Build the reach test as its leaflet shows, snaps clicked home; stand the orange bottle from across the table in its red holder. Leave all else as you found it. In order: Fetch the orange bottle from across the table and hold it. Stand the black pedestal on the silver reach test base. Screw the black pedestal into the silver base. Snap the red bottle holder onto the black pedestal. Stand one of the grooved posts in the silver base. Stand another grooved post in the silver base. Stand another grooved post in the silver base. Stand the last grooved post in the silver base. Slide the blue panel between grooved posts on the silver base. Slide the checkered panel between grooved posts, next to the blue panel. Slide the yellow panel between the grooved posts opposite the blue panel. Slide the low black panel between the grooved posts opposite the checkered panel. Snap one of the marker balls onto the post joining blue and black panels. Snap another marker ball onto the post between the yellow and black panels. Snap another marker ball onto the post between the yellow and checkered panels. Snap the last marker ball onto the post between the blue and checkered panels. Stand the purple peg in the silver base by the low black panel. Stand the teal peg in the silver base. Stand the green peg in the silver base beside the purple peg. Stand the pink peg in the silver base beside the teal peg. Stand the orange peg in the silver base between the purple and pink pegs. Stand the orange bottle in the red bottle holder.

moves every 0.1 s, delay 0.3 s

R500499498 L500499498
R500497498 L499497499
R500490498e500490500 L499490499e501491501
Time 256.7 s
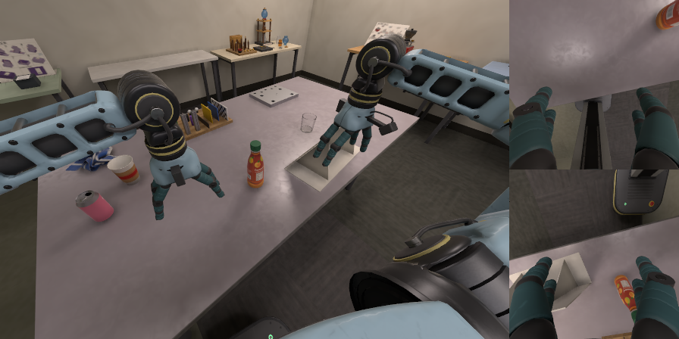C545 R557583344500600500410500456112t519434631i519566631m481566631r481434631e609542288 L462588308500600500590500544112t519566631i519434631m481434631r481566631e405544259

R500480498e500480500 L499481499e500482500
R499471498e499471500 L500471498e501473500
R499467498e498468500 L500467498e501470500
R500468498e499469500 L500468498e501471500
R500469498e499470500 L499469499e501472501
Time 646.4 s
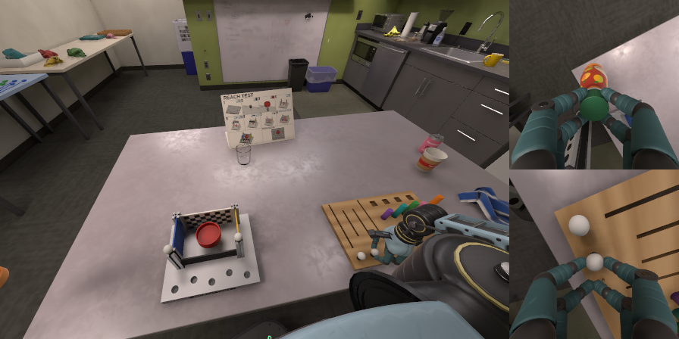C545 R606661306500600500516500599020t518483630i519519631m481505628r481493629e619558247 L346576274500600500528500596016t519516630i519484630m481487630r481512630e377546209

R453459510500517500500e500501503 Li507536476m508528483r508471483
R443463511500520500500 Li507536476m508528483r508471483
R437468513499523500500 Li507536476m508528483r508471483
R434472514500524501500 Li507536475m508528483r508471482
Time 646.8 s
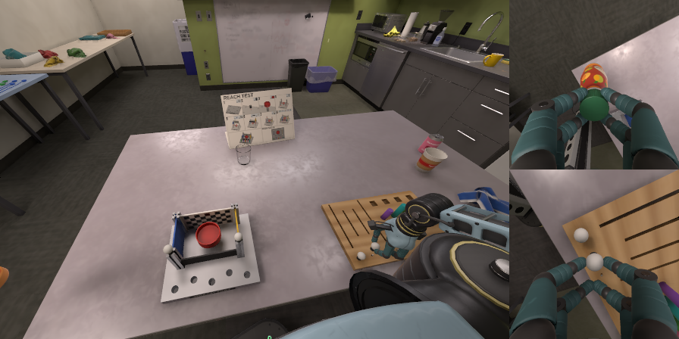C545 R600649308500600501525499597020t518483630i519519631m481505628r481493629e618556245 L346576274500600500528500596016t519516630i519484630m481487630r481512630e377546209

R432476514500525501500e502511548 Li507536475m508528483r508471482
R431480514500525501500e499512555 Li507536476m508528483r508471483
R431481514500525501500e494512564 Li507536476m508528483r508471483
R431482514500525501500e488508571 Li507536476m508528483r508471483
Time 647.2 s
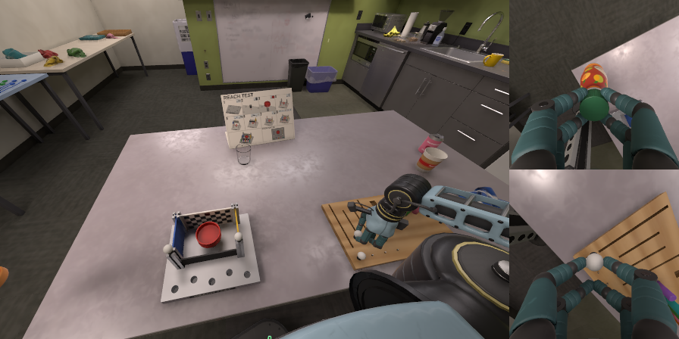C545 R583640312501600500544500590020t518483630i519519631m481505628r481493629e619557251 L346576274500600500528500596016t519516630i519484630m481487630r481512630e377546209

R431483514500526501500e481504575 Li507536475m508528483r508471483
R430483514500526501500 Li507536475m508528483r508471483
R430483514501526501500 Li507536476m508528483r508471483
R430483514501526501500 Li507536476m508528483r508471483
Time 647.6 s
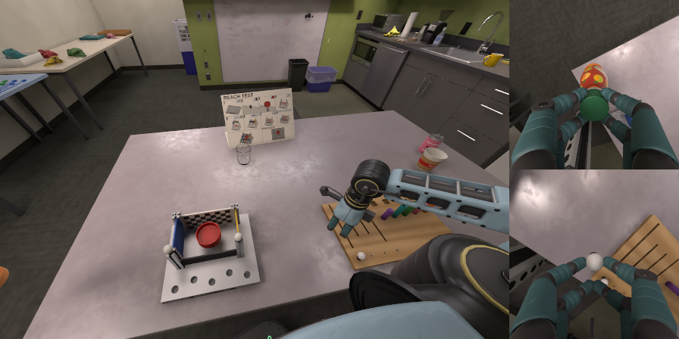C545 R561634316500600500566500575020t518483630i519519631m481505628r481493629e618560269 L346576274500600500528500596016t519516630i519484630m481487630r481512630e377546209

R430483514500526501500 Li507536476m508528483r508471483
R429483514500526501500e445491565 Li507536475m508528483r508471483
R429483514500526501500e440489558 Li507536475m508528483r508471482e500497502
R429484514501525501500e438490551 Li507536476m508528483r508471483
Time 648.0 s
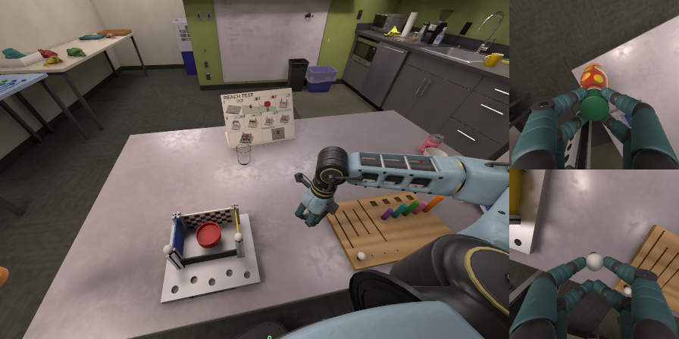C545 R537629322501600500586499551020t518483630i519519631m481505628r481493629e606560297 L346576274500600500528500596016t519516630i519484630m481487630r481512630e377546208

R430485514501526501500e436490543 Li507536476m508528483r508471483
R430486514501526501500 Li507536476m508528483r508471483
R430489514501526501500 Li507536476m508528483r508471483
R431493514500525501500 Li507536475m508528483r508471483
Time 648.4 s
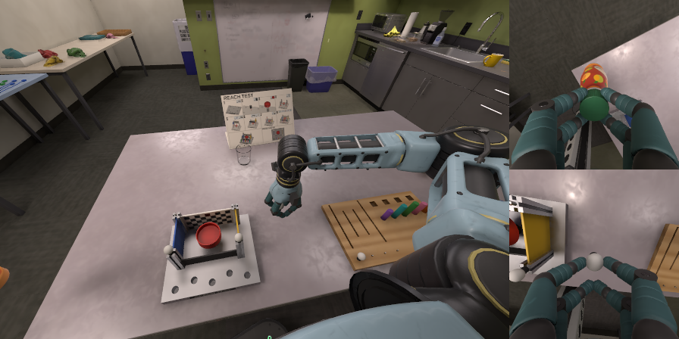C545 R515624326501600500596499526020t518483630i519519631m481505628r481493629e587557314 L346576274500600500528500596016t519516630i519484630m481487630r481512630e377546208

R437500513501523501500 Li507536475m508528483r508471483
R448510511501519501500 Li507536476m508528483r508471483
R463518507501514501500 Li507536476m508528483r508471483
R479520504501509502500 Li507536476m508528483r508471483
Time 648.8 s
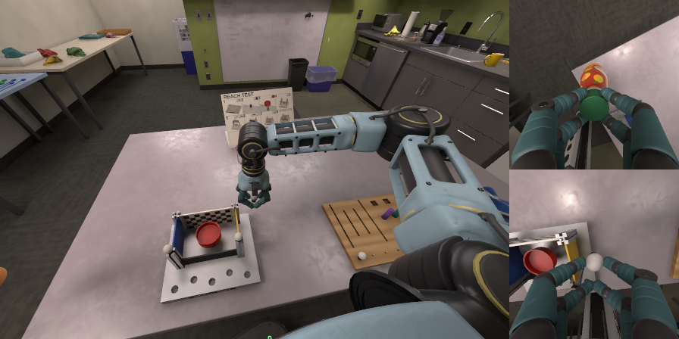C545 R494620331501600500600499500020t518483630i519519631m481505628r481493629e566555323 L346575274500600500528500596016t519516630i519484630m481487630r481512630e378546208

R492518502i500483494 Li507536475m508528483r508471482
R499513502 Li507536475m508528483r508471482
R502508501 Li507536476m508528483r508471483
Li507536476m508528483r508471483
